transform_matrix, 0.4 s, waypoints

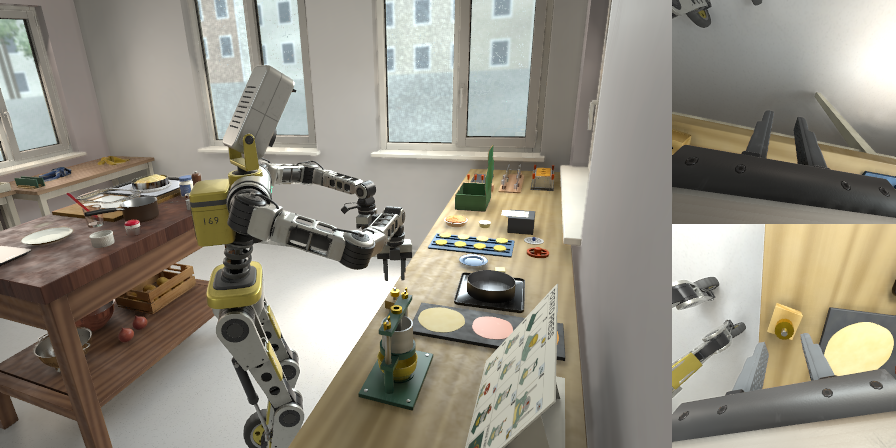R 480 -63 115, -1 0 -100, 98 -19 -1, 42. L 450 221 127, 0 0 -100, 52 86 0, 28. Base. Camera 149 -1381 807, 11 93 -35, 99 -14 -6
right matrix: 0.189 0.982 -0.007 0.480 0.982 -0.189 -0.002 -0.063 -0.004 -0.007 -1.000 0.115; gripper: 0.042
left matrix: -0.855 0.518 0.004 0.450 0.518 0.855 -0.003 0.221 -0.004 0.000 -1.000 0.127; gripper: 0.028
base: 0.000 0.000 0.000

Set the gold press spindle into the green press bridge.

right matrix: 0.189 0.982 0.000 0.481 0.982 -0.189 -0.004 -0.063 -0.004 0.001 -1.000 0.101
